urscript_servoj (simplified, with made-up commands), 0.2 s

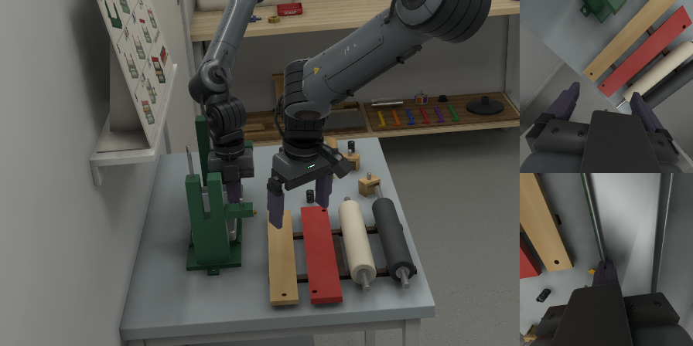R joints 36 4 -93 57 -46 -37 37, 312 12 801, 0 4 -100, 100 0 0, 2. L joints -33 64 -24 121 -34 -39 37, 178 307 943, 10 -14 -98, -82 -58 0, 94. Torso joints 674. Base. Camera 195 1562 1648, 3 -89 -45, -100 1 -9
right: servoj([0.6202, 0.0767, -1.6279, 0.9891, -0.8013, -0.6386, 0.6488])
right: rq_move(249)
left: servoj([-0.5699, 1.1220, -0.4267, 2.1056, -0.5947, -0.6753, 0.6375])
left: rq_move(0)
set_torso([0.674])
set_base([0.000, 0.000, 0.0000])

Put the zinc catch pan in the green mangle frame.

right: servoj([0.6186, 0.0500, -1.6301, 0.9449, -0.8108, -0.6465, 0.6464])
right: rq_move(255)
left: servoj([-0.5692, 1.1209, -0.4272, 2.1055, -0.5950, -0.6762, 0.6372])
